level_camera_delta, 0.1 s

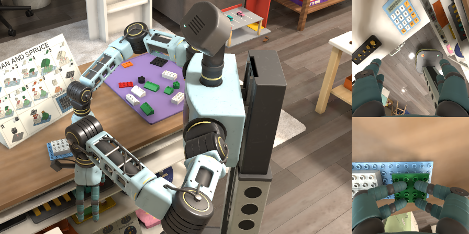R -298 1203 1331, 2 100 -1, 94 -2 35, 12, tips 19 -14 109, 19 14 109, -19 16 109, -19 -15 108. L -186 945 824, 0 100 0, 1 0 100, 112, tips 19 66 131, 19 -66 131, -19 -66 131, -19 66 131. Base. Camera 1231, 2 63 78, 100 -3 0

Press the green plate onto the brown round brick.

R500511500500500500488t500504497i500493496m500492495r500506497 L500500500 B500500500
